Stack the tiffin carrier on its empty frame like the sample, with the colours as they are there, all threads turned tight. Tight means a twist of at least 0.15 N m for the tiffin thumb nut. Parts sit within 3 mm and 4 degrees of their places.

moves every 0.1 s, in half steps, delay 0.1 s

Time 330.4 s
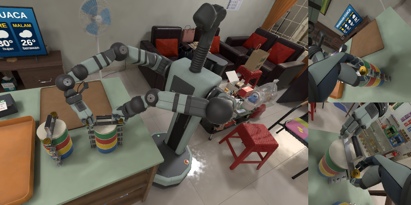C541 R443647368500600500577500436029t512519604i520560605m505560605r492534551e467590439 L480648376500600500586500449030t512482604i520439606m505439606r492466553e566582343

hold
Rr500500502
R503498500t501503500i500497500m501496500 Lt500497500i500505500m500504500
R501498501t501504500i500495500m501495500r500500501 L503498500500498500500t500495500i500506500m500506500
R501498501
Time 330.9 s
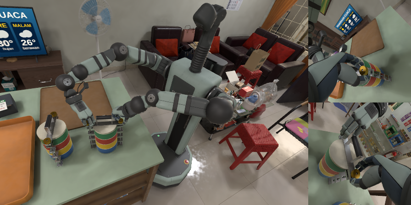C541 R443647368500600501577500436028t512519604i520559605m505559605r492534555e467590439 L480648376500600500586500449028t513481604i520440606m505440606r492466555e566582343

Rt500501500i500499500 L503500500501500499500i500502499m500502499
Rt501509498i499496499m499495498r500500499 L503500500t501492498i499505498m500504498r500500498
Rt501516495i499492497m499491496r500500497 Lt501491497
R504498501500512500500 L503498500500512503500t501490497i499506499m500505498r500500497
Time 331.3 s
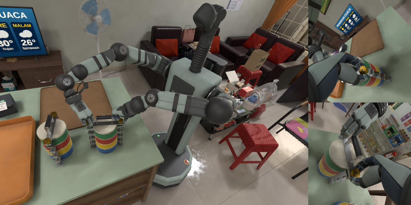C541 R443647368500600501577500436021t513523604i520557605m506556606r491534555e467590439 L479648376501600500587500450020t513477604i520443605m505444605r492466555e565582343

R504498501500534500500t501515496i499492498m500491497 L503498500500532503500t500489497i499507499m500506498
R504496501499562501500r500500498 L503498500500558500500t500488497i499508498r500500498
R504498501499588501500r500500498e498456564 L501498501500584500500t500489497r500500498
R504498501501604501500t502514496i499494498m500493497r500500498 L501498501499598501500t499489497i499509498m500507498r500500498
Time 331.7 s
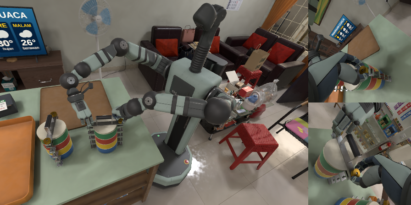C541 R443647368500600500550500413018t512524604i520555605m505555605r491534552e467582450 L479648376500600501565500424018t514475604i520444605m505444605r492466552e561583346

R504498501501608501500t502512497i499495499m500494498r500500498 L501498501499602501500t499490497i499507498r500500498
R506498500499596501500t503510497i499496499m500495498r500501498 L503498500500590500500t499491497m500505498r500500498
R504498499499574501500t503508498i499497499m500495498r500501498e511484497 L504498501500570500500t499492498i500506498r500499498
R504498499501546501500t504506498m500496498r500501498 L506498500500544500500t499493499i500505499m500504499
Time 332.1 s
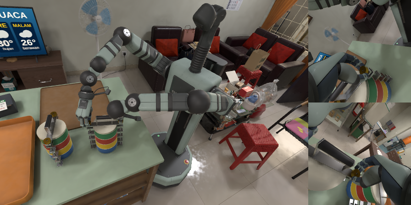C541 R443647368500600500484500401019t511524604i520555605m506555605r491534549e469576456 L479648376500600500507500400019t514476604i520444605m505445605r492466549e549586356

R504498499501520501500t504506499 L506498500500520500500m500503499r500499499
Rt503505499i499497500r500501499 Li499504499r500499499
Rt503507499 Lt498494498
Rt503509498i499496499m499495499 Lt498496499i499503499m500502499r500499500
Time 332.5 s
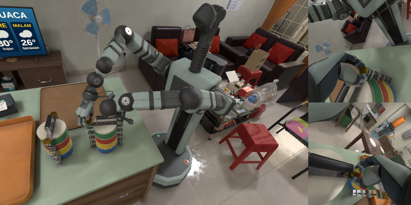C541 R443647368500600500463500407020t512523604i520555605m506555605r491536547e470574455 L479648376500600500486500401019t513476605i520445605m505445605r492465548e545588361

Rt502504499i500498499m500497499 Lt499498500i500502500m500501500
R506498500500502500500t500499500i500500499m501500500 Lt501500500i501500500m500500501r500501500
R504498501500490500500i500501500m500501500 L503500500500490500500i500499500m500499500r500501500
R503498500500466500500t500499500i500501500 L503500500500468500500t501500500i500499500
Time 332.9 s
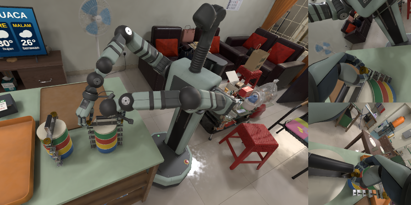C541 R443647368500600500466500406022t511522604i520556605m506557605r491536547e470574455 L479648376500600500489500401021t514478605i521444606m505444606r492465548e546588361

R503498500500438500500t500499500i500501500m500501499 L506500500500442500500t500501500i500499500m500499499
R503498500501412499500t500498500i500502500 L506498500500416500500i500498500m500499500
R500498500500398497500t500497500i500503500m500503500 L504498499500402500500t500504500i500496500m500496500
R500500500499392499500t500497500 L504498499500398500500e563500441
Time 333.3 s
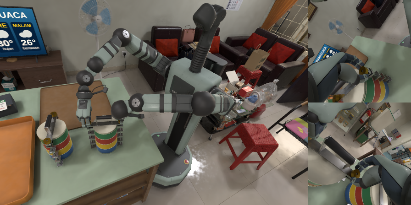C541 R443647367500600501527501404025t512520604i520558605m506558605r491536547e467580452 L479648376501600500547500412025t514479605i520441606m505442605r492465548e558583348

R501500501499404499500t500499500r500499503 L503498500501410501500r500500502
R503498503500426500500t501499500i500501500m500501500r500499504 L503498500500430503500t499501500r500501505
R504498504500454500500m500501500r500499504 L501496501499456501500
R504498504500480500500r500499504 L501496501500482500500r500501505
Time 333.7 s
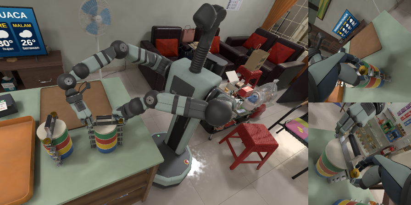C541 R443647367500600500575500434029t512518604i520560605m505560605r491535551e467590440 L480648376500600500585500448030t513482605i520439606m505439605r492466552e566583343

Rr500499504
hold
Rr500500502 Lr500500501
Rr500500501 L503500500
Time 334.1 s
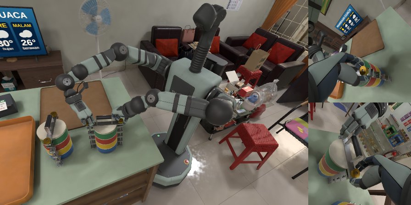C541 R443647367500600500577500436029t512518604i520560605m505560605r492534555e467590439 L479648376500600501586500449030t513482605i520439606m505439605r492466555e566583343

Lr500500501
L501500501
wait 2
R504498501 L503500500
hold
Rt500501500i500499500m500499500 Lt500497500i499503500m500502500
Rt500504500i500496500m500495500 L503498500500498500500t500494500i499506500m500506500
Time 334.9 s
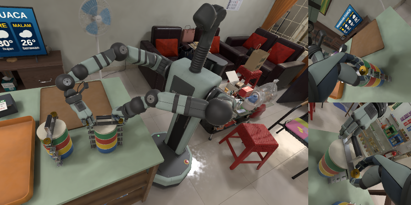C541 R443647368500600500576500436029t512518604i520560605m505560605r492534555e467590439 L479648376500600501586500449030t513482605i520439606m505439605r492466556e565583343

L504498501i500506500
Rt500504500i500496500m500495500 Lt500495500i500506500m500506500
Rt500503500i500496500m500496500 Lt500497499i500503499m500501499
R506498503t500499500i499500500m499500500 Lt501488496i499507497m500505497r500500498
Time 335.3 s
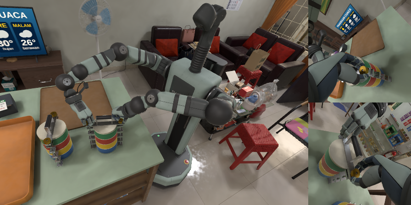C541 R443647368500600500576500435021t513522604i520556605m505555605r492534555e467590439 L479648376500600501587500450020t513477605i520444606m505444606r492466556e566583343

Rt501511497i499495499m500495498r500500499 Lt502480493i498511496m499509496
Rt503524492i498490497m499489495r500500497 Lt502481493r500500497
R504498501500504500500t504531487i498485495m500485493 L504496501499504501500t502478491i498513496m499510496
R504498501500522500500 L504496501499524501500i499514496m500510496r500500498
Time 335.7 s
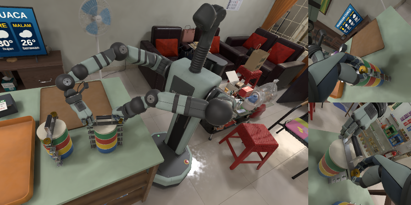C541 R443647368500600500576500435018t512524604i520555605m505554605r492534553e467590440 L479649376500600500586500450017t513475604i520444605m505445605r492466553e566583343

R506498503500542500500i498485495m499485494r500500498 L503496500500544500500t502477491i499515495m500511495r500500498
R506498503500552500500t505526489i498486495m499486494r500500498 L501496501500552500500t502478491r500500498
R506498503500554500500t505524491i498488496m499487495r500500498 L503496503500552500500t502479492i497515496m500510496r500500498
R504498501501552501500t505521492i499489496m500489495r500500498 L504496501500550500500t501483494i497512497m500508497r500500498
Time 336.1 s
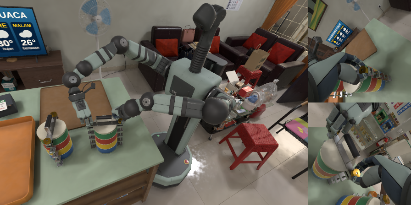C541 R443647368501600500552500415017t510525604i520554605m505554605r492534551e467584446 L479649376500600500566500425017t513474604i521444605m504446605r492466551e563583344

R506498500501550501500t505519494i499491497m499490496r500501498e498488527 L504496501499548501500t501488496i498509497m501505498r500500498
R507498501499544501500t505517495i499492498m499491497r500501498 L504496501499544501500t500489496i499509497r500499498
R506498503500534500500t506516495i498493498r500501498 L504496501500536500500t500490497m501504498
R504498501500520500500t506515496i498494498m500492497 L504496501500520500500t499487496m500505498
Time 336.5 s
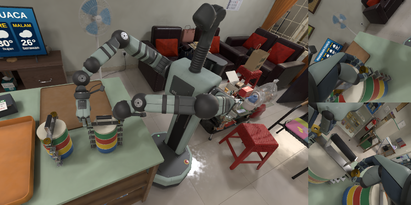C541 R443647368500600500519500402017t510524604i521554605m505554605r492535548e466580454 L479648376500600500536500407018t514475604i520444605m505446605r492466548e557584349

Rt506514496r500501499 Lt500482494i498511497m500507497r500499499
Rr500501499 Lt500477492i498513496m500508497
Rt506516495i499493498 Lt500477491i498514496m500509496
Rt505513497i499494499m500493498 Lt499483494i499510497m500507497
Rt501504499i500498499m500498499 L506498500500502500500t500494498i499504499m500502499
R506500500501502501500t500499500i500501500m500501500 Lt500501500i500499500m500499500
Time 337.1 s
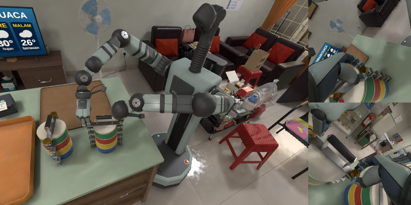C541 R443647368500600500514500401018t511523604i520554605m506554605r491536547e467579455 L479648376500600500531500405017t514475604i520444605m505446605r492465547e555584351

hold
R504498501500492500500i500501500m500501500r500500501 L504498501500492500500t500501500i500499500m500499500
R503498500500458500500t501499500i500501500m500501500 L504498501500458500500t500501500m500499500
R503498500500424500500t501497500i500503500m500503500 L506498500500424500500t500503500i500497500m500497500
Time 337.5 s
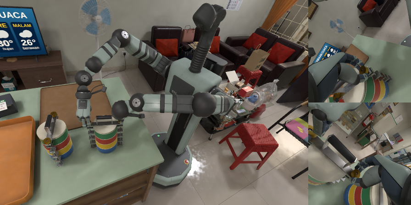C541 R443647368500600500520500402022t510521604i520556605m506556606r491536547e467580453 L479648376500600500537500407022t514478604i520442606m505444605r492465547e558584349

R501498499500408500500t500496500i500504500m500504500 L506498497500408500500t500503500m500496500e547502459
R501498499499412499500r500499500 L504498499501410501500m500497500
R503500503501446499500t501499500m500502500r500498503 L503498500501446501500r500501504
R503498506500480500500r500499504 L501498501500482500500t499501500m500499500r500502505
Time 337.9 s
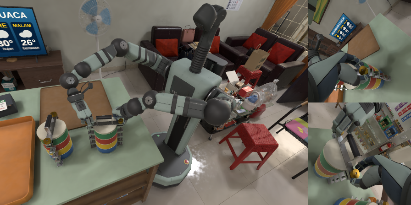C541 R443647367500600500571500429029t511518604i520559605m506560606r491536548e467588442 L480648376500600500582500443028t514481604i520440606m505441605r492465547e565583343

Rr500499505 Lr500502505
Rt501500500r500499505 Lm501499500r500500505
L501498501
hold
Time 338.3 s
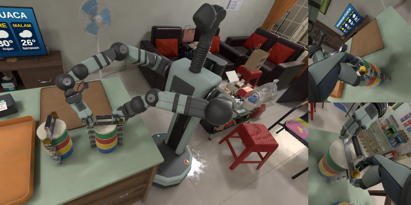C541 R443647368500600500577500436029t512518604i520560605m506560606r492534553e467590440 L480648376500600500587500450029t513481604i520439606m505440605r492467553e566583343

Rt500503500i500497500m500496499r500500501 Lt499497500i500505500m500503500r500500501
R504500501t500504500i500496500m500494499 L503498503500498503500t499495500i500506500m500505500
R504500501503500500500t500504500i500496500m500495500 Li500506500
Rt500504500i500496500m500496500 L503498503500500500500t500496500i500504499m500505500
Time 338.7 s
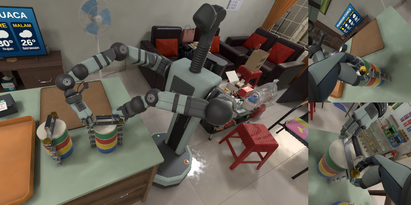C541 R443647368500600500577500436023t512521604i520557605m506556605r492534555e467590439 L479648376499600500587501451022t512478604i520444606m506443605r492466555e566583343

R504498501500500500500t500501500i500496500m500501500 Lt501496499i499504499m500502499
Rt501511497i499496499m499495498r500500499 L503500500t502485495i499508497m499507497r500500498
Rt502523492i498491497m499489496r500500498 Lt503476491i498512496m499511495
Rt503526490i498489496m499487495r500500497 Lt503475491i498512496r500500497
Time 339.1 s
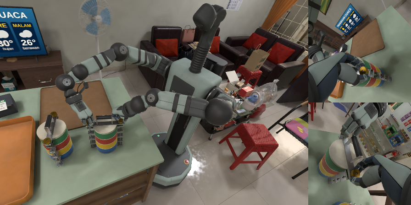C541 R443647368500600501577500436020t512522604i520555605m505555605r492534555e467590439 L479648376500600500587500450019t513477604i520446605m505445605r492466555e566583343

R503498500500510500500t502519493i499492497m500491496 L503498500500510500500t503476491i498513496m500512496
R503498500500526500500t502519494i499491497m500490496r500500498 L503498500500528500500r500500498
R503498500499538501500t501518494r500500498 L501498501500538500500t502477491i498512496r500500498
R504498501500540503500t502520493r500500498 L501498501500538500500t500479492i498511496m499510496r500500498
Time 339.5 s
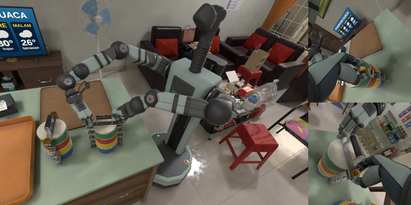C541 R443647368501600501568500426017t512524604i520553605m505554605r492534552e467586444 L479648376500600500579500439017t515476604i520447605m505446605r492466552e564583344

R503498500501540501500t503522492i498491497m499488495r500500498 L503498500500538500500t499481493i498510497m500508497r500500498
R503498500500538500500t505523492i498491497r500500498 L503498500500538500500t498483494i499509497m500506497r500500498
R503498500500534500500t506522492r500501498 L501498501499534501500t497484495i499508498r500500498
R503498500500530500500r500501498 L503498500499530501500t496486496m500505498r500499498
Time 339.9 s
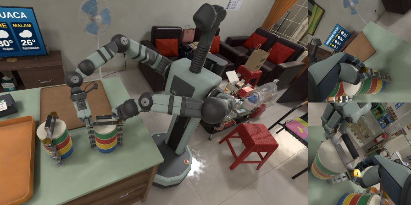C541 R443647368500600501546501411017t510524604i520553605m505555605r492534550e467583449 L479648376500600500561500421017t515476604i520446605m505446605r492466549e561584346

R503498500499520501500t506520493i499492497m500488495 L503498500500522500500
R501498501499508501500i499492498m500489496r500501499 Li499508498
Rt506519494i499493498r500501499 Lt495487496i499507498m500504498r499499499
Rr500501499
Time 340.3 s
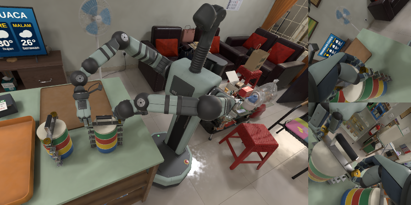C541 R443647368500600500533500405017t510524604i520553605m505555605r492535547e467581452 L479648376500600500548500412017t515476604i521446606m505446605r492465547e559584348

Rr500501499 Lt494488496
Rt506517495m499489496 Lr500499500
Ri498494498 Lt494487495
Rt506516495m499490496 L501498501t494486495i498508497m501505498
Rm500490496 Lt494485495m501506498
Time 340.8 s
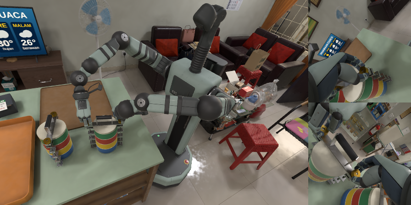C541 R443647368500600500533500406018t511524604i520553605m505555605r491536547e467581452 L479648376500600500548500412017t514476604i520446606m505446605r491464547e559584348

Lt495483494i499509497
R500498500t506517495 Lt495481493m500507497
Ri499493498 Lt495480493i499510497m499508497
R501498501500502500500t505513496i499495498m499492497 Lt496485495i499507498m500506498
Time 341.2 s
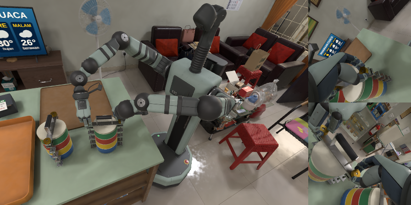C541 R443647368500600500533500406018t511524604i520553605m506555605r491536547e467581452 L479648376500600500548500413017t514476604i521447605m506446605r491463547e559584348

Rt502505499i500498499m500497499 Lt499495499i499502500m500502500
R501498501500504500500t500499500i500501500m500501500 L501498501500502500500t501500500i500499500m501500500
R501498501500502500500 L501498501t500501500m500499500
R501500501500494500500t500499500i499501500m500501500 L501498501500496500500i500499500
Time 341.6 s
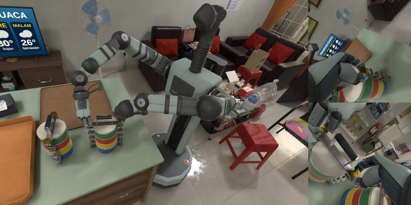C541 R443647368500600500532500405021t511522604i520555605m506557605r491536547e467581452 L479648376500600500548500412020t515478605i521446605m506445605r491463547e558584348

R501500501500470500500i499501500 L501498501500470500500t499500500i500499500m500498500
R501498501500444500500t500497500i500503500m500503500 L503498500500444500500t499502500i500497500m500497500e529504472
R501498499500432500500t500496500i500504500m500504500 L504498499501432501500t499503500i500496500m500496500
R503500500500434500500t500497500i500503500 L504500501501434501500t500503499
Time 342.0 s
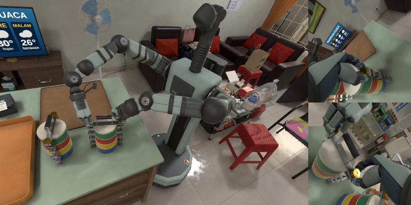C541 R443647368500600500558500418025t511521604i520557605m506559605r491536547e466584448 L479648376500600500571500430024t514480605i521444605m506442605r491463547e562584345

R504500501500460500500r500499502 L504500501500460500500t499501500i500497500r500501503
R504498504500486500500t501499500r500498505 L503498500500486500500m500499500r500501504
Rr500498506 Lt499500500i499498500r500501504
Rt502500500r500499505 L503498503r500501504
